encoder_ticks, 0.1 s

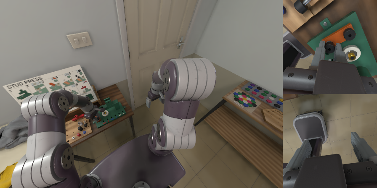R joints 29 -11 22 126 0 43 -29, 276 -309 195, 0 0 -100, 0 -100 0, 94. L joints -13 35 22 91 1 32 59, 466 91 41, 0 -1 -100, 72 -69 0, 24. Torso joints 644. Base. Camera 7 -40 735, 54 -33 -77, -52 -86 0
2379,1927,2296,3478,2048,2540,1716,94,1896,2444,2298,3082,2056,2414,2717,24,644,0,0,2048

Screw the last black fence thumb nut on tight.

2379,1927,2296,3478,2048,2540,1716,94,1897,2449,2301,3080,2056,2409,2717,15,644,0,0,2048
